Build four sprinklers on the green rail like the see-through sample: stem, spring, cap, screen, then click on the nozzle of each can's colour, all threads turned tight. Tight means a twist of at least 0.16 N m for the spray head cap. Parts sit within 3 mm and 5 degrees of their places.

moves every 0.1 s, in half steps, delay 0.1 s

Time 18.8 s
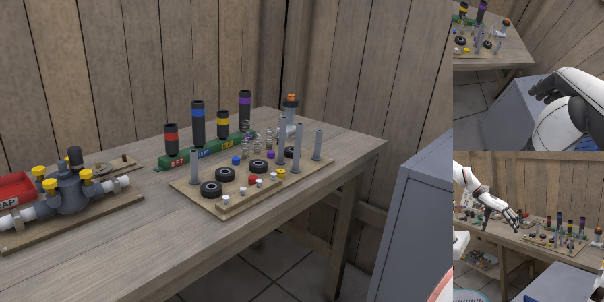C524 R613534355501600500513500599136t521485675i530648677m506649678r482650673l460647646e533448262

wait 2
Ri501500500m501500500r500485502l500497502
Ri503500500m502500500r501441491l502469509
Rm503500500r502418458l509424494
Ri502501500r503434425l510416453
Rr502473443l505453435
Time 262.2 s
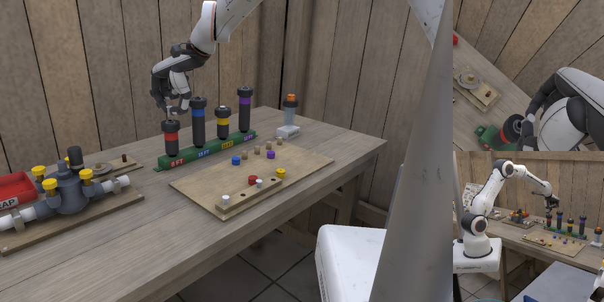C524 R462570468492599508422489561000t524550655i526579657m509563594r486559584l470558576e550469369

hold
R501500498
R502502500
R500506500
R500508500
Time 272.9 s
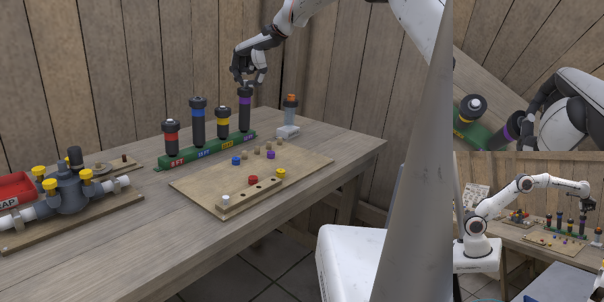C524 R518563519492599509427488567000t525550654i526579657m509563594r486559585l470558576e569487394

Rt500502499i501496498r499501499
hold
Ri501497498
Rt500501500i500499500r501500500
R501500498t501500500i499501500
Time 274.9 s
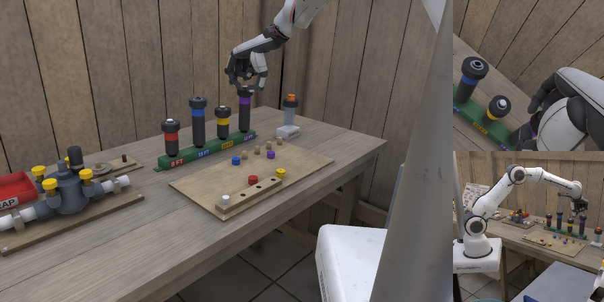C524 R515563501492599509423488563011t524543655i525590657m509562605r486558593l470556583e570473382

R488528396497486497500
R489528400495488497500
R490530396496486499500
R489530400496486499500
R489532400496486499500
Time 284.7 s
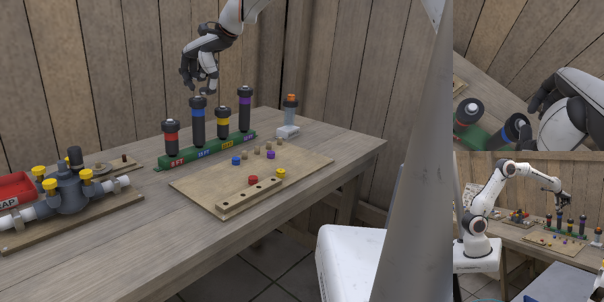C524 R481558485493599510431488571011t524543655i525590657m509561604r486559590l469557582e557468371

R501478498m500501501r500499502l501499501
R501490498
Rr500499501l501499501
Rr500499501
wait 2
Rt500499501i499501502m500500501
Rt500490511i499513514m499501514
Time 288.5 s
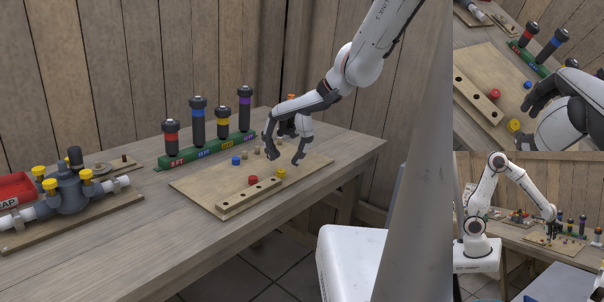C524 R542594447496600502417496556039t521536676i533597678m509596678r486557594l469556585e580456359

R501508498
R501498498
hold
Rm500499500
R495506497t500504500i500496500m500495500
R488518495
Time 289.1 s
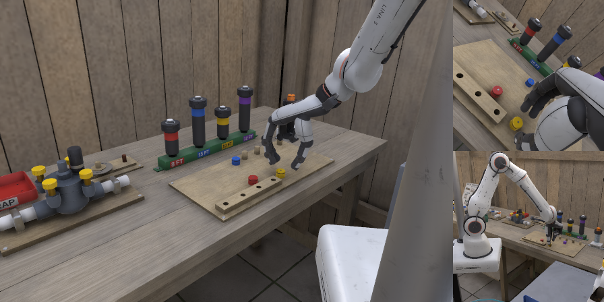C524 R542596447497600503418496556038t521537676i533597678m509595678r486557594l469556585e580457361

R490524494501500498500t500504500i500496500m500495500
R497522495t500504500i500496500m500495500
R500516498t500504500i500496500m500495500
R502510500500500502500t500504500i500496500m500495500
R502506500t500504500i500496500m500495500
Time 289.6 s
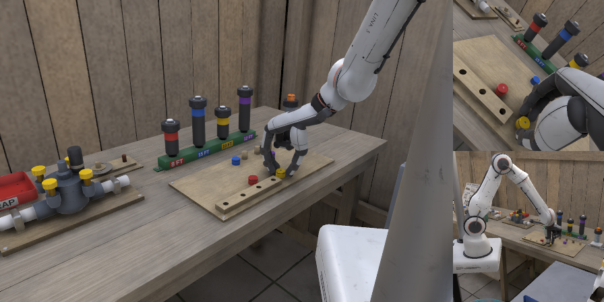C524 R540602446498600503417497556023t521544676i533589678m509587678r486557594l469556585e578459364

Rt500504500i500496500m500495500
Rt500499500i500495500m500500499
Rt500502499i500499500m500499499
Rt501508498i500498499m500496498r500500498l501500498
Rt501513497i499497498m500494498r500500496l501501496
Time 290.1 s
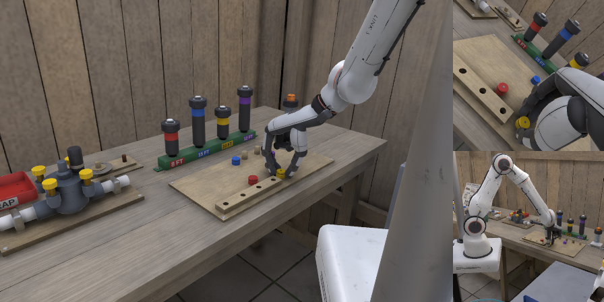C524 R540602446497600503417496556018t521545677i534586678m509584678r486557594l470556585e579459365

R499486502t501511497r500500496
R494470508r500500496l501501496
R481452525500502500500t500510497i499495499r500500496l501501497
R468442540500504500500r500501496l501501497
R458436555500506500500m499494498r500501496l500501497
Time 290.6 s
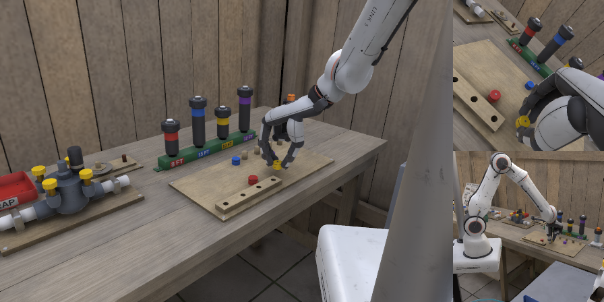C524 R537595450497600503418496557016t522547676i533586678m509583678r486557587l470557579e578458363

R453440562500508500500t500511497r500501496l500500497
R450444567500510500500r499501496l500501497
R448446568500510502500i499494498r499501496l500501497
R448448568502510501500t501513497m500493497r499501497
R448450568502510501500t501514496i499493498r500502498l500501498
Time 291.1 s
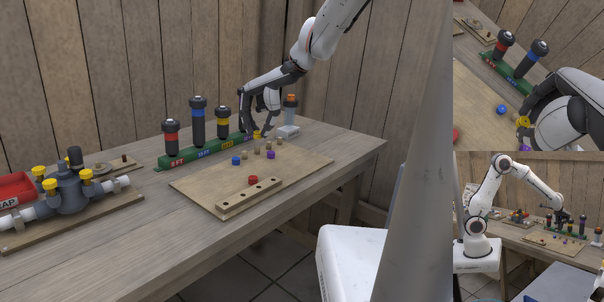C524 R523580468498600502423497563016t522547676i533586678m508583678r486559581l469559574e574460365

R446452568502510501500
R445454571502510501500r500502499
R445458573502510501500
R445462573502510501500
R450470567502510501500
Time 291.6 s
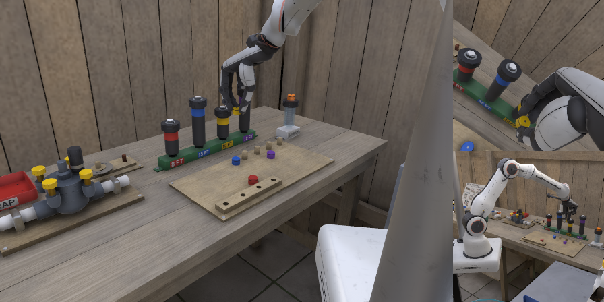C524 R509568488498600502429497570016t522547676i533586678m509583678r486561579l469560572e567467374

R456478558502510501500
R467492543
R477502526
R490508511
hold
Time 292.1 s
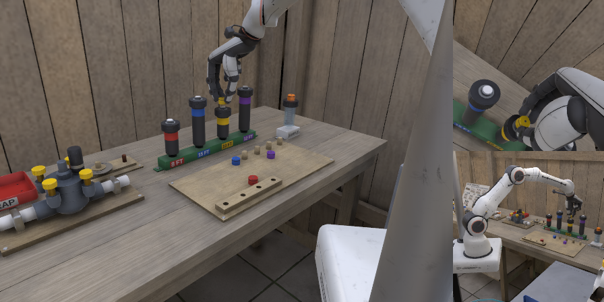C524 R499566500498600502433497574015t522547676i533586678m509583678r486561579l469560572e561476383

hold
hold
R503504497504502499500
R503512497t501520493i498490496m500489495
R503516495t502525492i498488496m499487494
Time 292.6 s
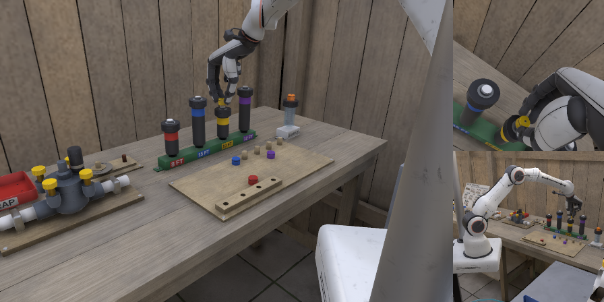C524 R499568500498600505433495574015t522547676i533586678m509583678r486561579l469560572e561476383

R503516497502500500500i498487496
R501516498t502525491m499487494
R501518496t501522493i498488496m500489495
R501518496t502525492i498487496m500488495
R501516496
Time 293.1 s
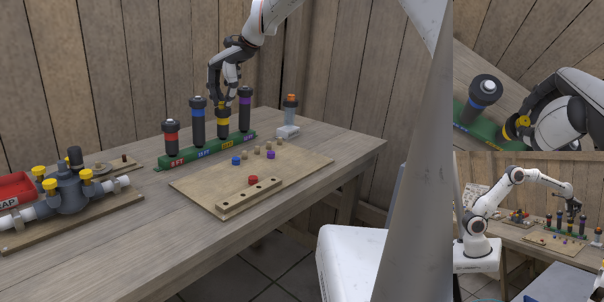C524 R499570501498600506433494574014t522548676i534585678m508581677r486561579l469560572e560477383

hold
hold
R501524494t503537485i496481493m500483492
R501532494t504542481i496478491m499480490
R501536494t505543481i496479492
R500540492i496479492
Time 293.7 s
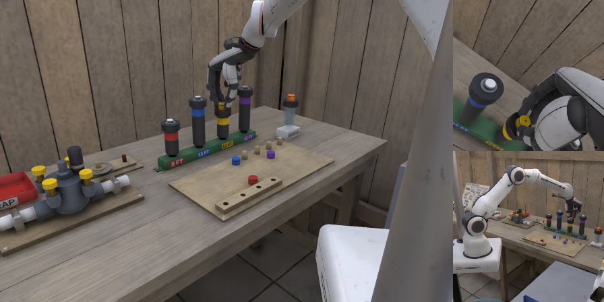C524 R499571501498600506434494574012t521549676i534585677m507580677r486561579l469560572e560477383

R501542494t506542481
hold
hold
R499516494t503522493i498489497m501491496
R499496494t500499500i500499500m500499500
R499492494t500499500i500501500m500501500
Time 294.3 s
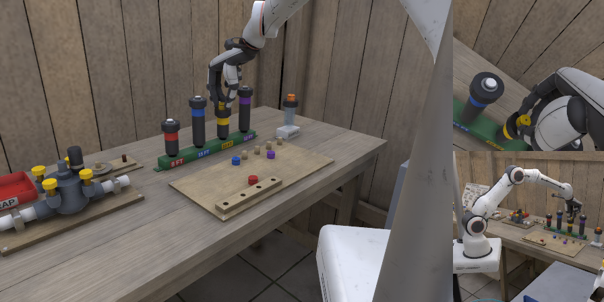C524 R499571500498600506434494574012t521549675i535586678m506580677r486561579l469560572e561477383

Rt500499499m500501499
Rt500499499i500502499m500501499
R501492496t500498500i500502500m500502500
R503474493t501491501i499509500m501511500r500498505l501498504
R505456486500498500500t501490501i499509500m501516500l500498504
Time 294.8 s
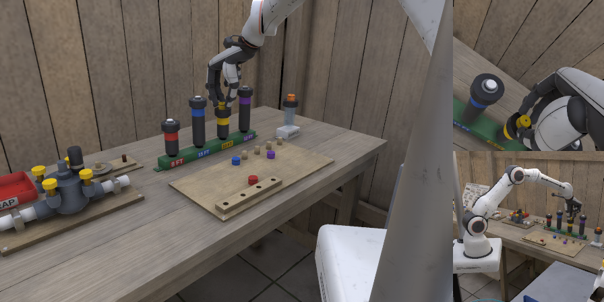C524 R499570500499600505433495574018t520546675i535589678m506583677r486561579l469560572e560476383

R512452471500488500500i499505500m503513500r500496506l501497507
R516462455498478500500m502504500r500499508l500499505
R520480446498470500500r500499506l500501504
R522496444498464500500m500498500r500501505l500500502
R522510444498460500500r500500503l501500502
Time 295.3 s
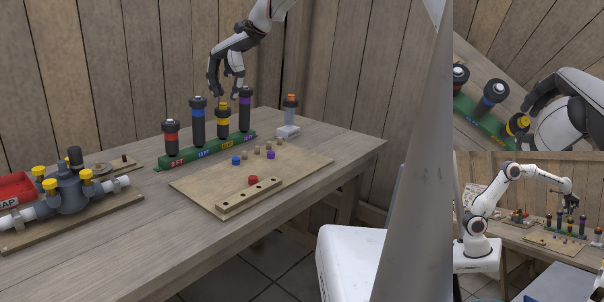C524 R502561490498600505421495562039t521536676i534596678m508598677r486557591l469557581e565469376

R522516445498462500500
R520522444496462499500r500500501l501499502
R522524444496462499500r500500501
R522528444496462501500
R522530444496462501500l500499501
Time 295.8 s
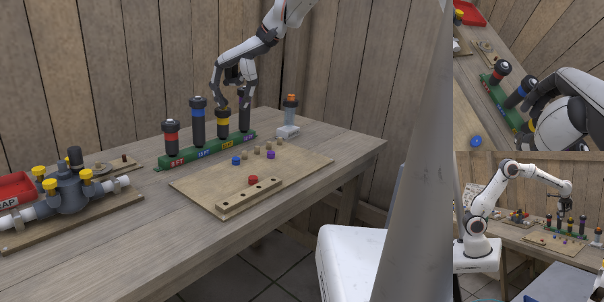C524 R507566477497600504406496533039t521536676i534596678m508597677r486557593l470556583e568467375

R520534446496462499500
R522536444498460499500
R521538442498460500500
R521538442496462501500
R522540444496462499500
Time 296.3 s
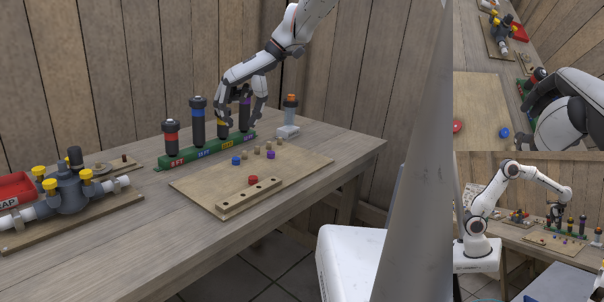C524 R513576461496600503400496495039t521536676i534596678m508597677r486557594l469555584e570468376

R522542444498462499500
R520544444498462499500
R520546444496462499500
R520548444496462499500
R520548446498466499500
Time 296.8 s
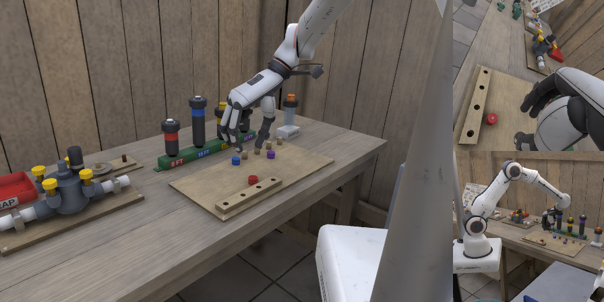C524 R517586448496600501407497464039t521536676i534596678m508597677r486557594l469555584e569470378

R517540457498480499500
R512530471498492499500
R505516486
hold
R501498498
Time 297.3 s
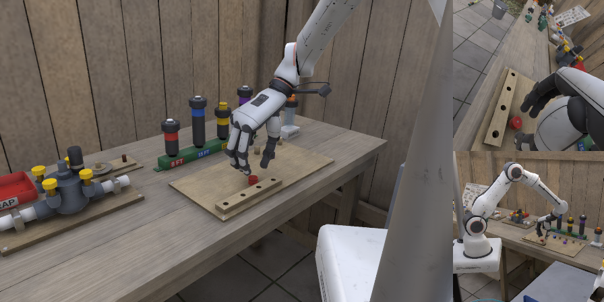C524 R520596439497600500414497449039t521536676i534596678m508597677r486557594l469555584e568471380

hold
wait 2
R500510490t500503500i500496500m501496500
R500522484
R501526485t500503500i500495500m500496500
R501520496t500503500i500495500m500496500
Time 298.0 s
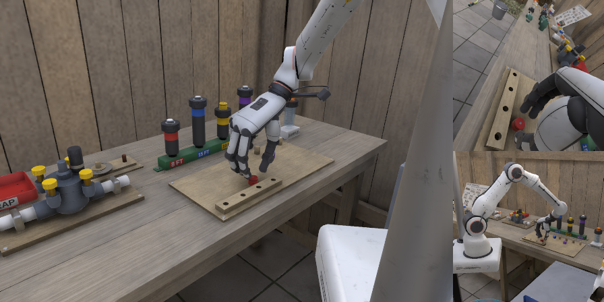C524 R520598437497600499414497449034t521538676i534593678m509594677r486557594l469555584e568472380

R501514498i500495500m500496500
R501510498t500503500i500495500m500496500
Ri500495500m500496500
Rt500503500i500495500m500496500
Rt500503500i500495500m500496500
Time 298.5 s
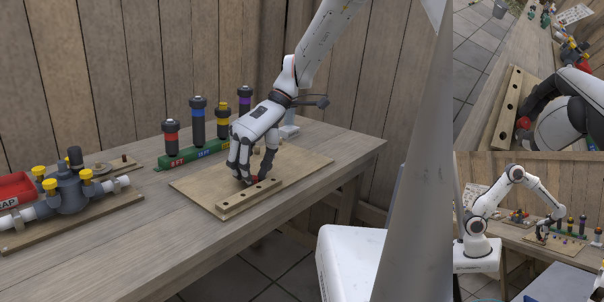C524 R520602437497600499414497449023t522542676i534585678m509587677r486557594l469555584e568473382

Rt500504501i500495500m500496501
Rt500499500i500500499m500496500
Rt500504499i499498499m500499499
Rt501510497i499495498m500498498r500501496l501501497
R502496500t501512497m500497498r500500496l501501496
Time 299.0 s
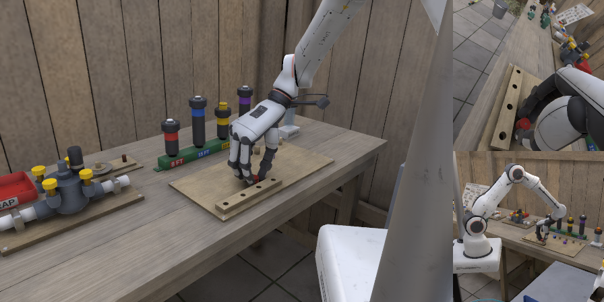C524 R520602437497600499414497449019t521542677i534582678m509583678r486557594l469555584e568473382

R494480501r500500496
R485462506500504502500i499494498m499495498r500500496l501501496
R467448516500516502500r500500496
R454442523500528500500t501511497r500501496l501501497
R447444527500534500500i498494498m500495498r499501496l500501497
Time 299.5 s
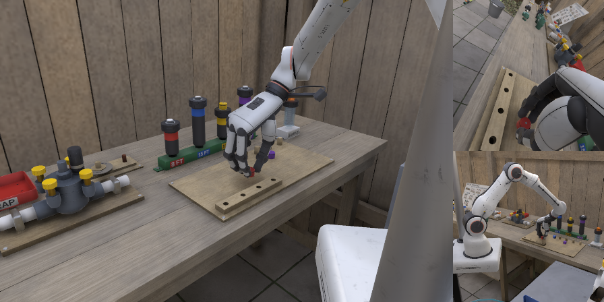C524 R516596439497600499412497453016t522544676i534581678m509584678r486557587l470557578e567471379

R446450525500538500500t501513497m500494498r499501496l500501497
R448456525500538502500t501514496i498492498m500493497r499501496l500501497
R446458525502538501500r500501497l500501497
R447460527502538501500r500502498
R446462525502538501500
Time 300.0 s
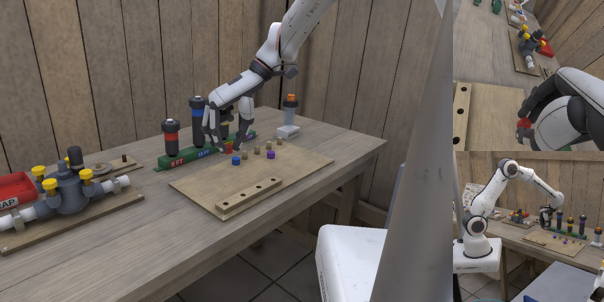C524 R500582447497600500401497489015t522545676i534581678m509583678r486559581l469559573e564466372

R446464525502538501500r499502499
R446464525502536501500
R447466527502536501500
R445468527502538501500
R446470525504538501500
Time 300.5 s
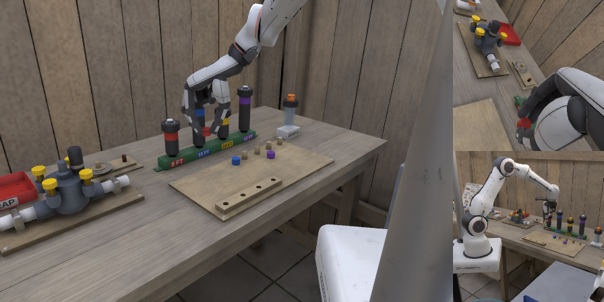C524 R485573455497600500403497524015t522545676i534581678m509583678r485561580l469559572e560464368

R446470525504538501500
R446472525502538501500
R447476527502538501500
R447480527504538501500
R448484525504534499500
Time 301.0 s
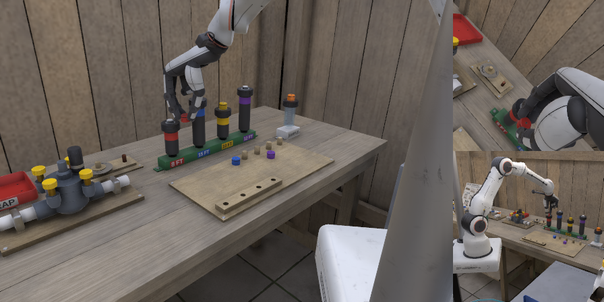C524 R472567461497600501415497553015t522545676i534581678m509583678r485561580l469559572e555465366

R457494518504522499500
R470504513504510501500
R487506507
R498502500
hold
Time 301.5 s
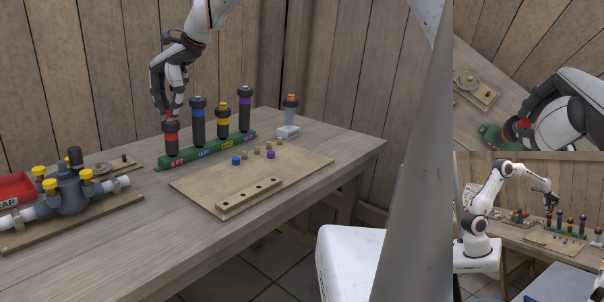C524 R462566467497600503426496567015t522545676i534581678m509583678r485561580l469559572e550468367

R501498498
Rt501516496i498491497m500492497
R500504498t502524492i497487495m500488495
R498512499t502525492
R500518498498500499500i497487495m499488494
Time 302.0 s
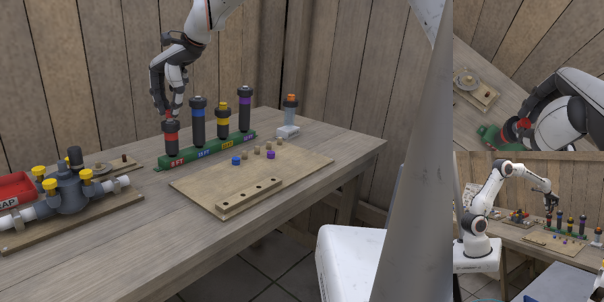C524 R461567467497600504426495567015t521545676i534580678m509583678r485561580l469559572e549469368

R501516498t502526491
R501514498
R503520497
R503520497
R503518497500500500500
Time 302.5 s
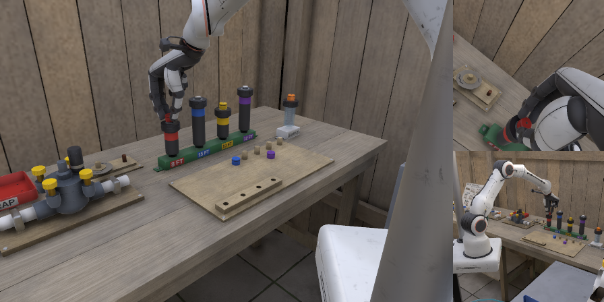C524 R461569466497600503426496567014t521546676i533580678m508583677r485561580l469559572e548470369

hold
hold
R503526497t503530489i497485494m500486494
R503534497t504541483i496479491m499481491
R503538495t505543482i496478491
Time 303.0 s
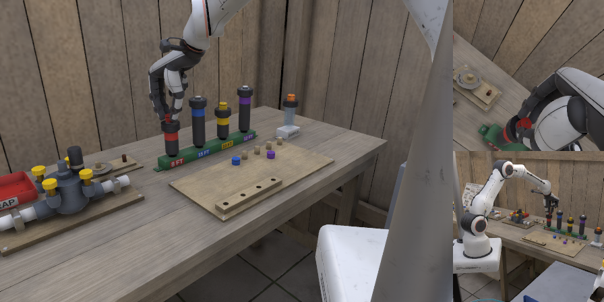C524 R461570466497600503426496567014t521546676i533580678m508582677r485561580l469559572e548470369

R505542495m499481491
R503540497
hold
hold
R503516497t502523493i497490496m500490496
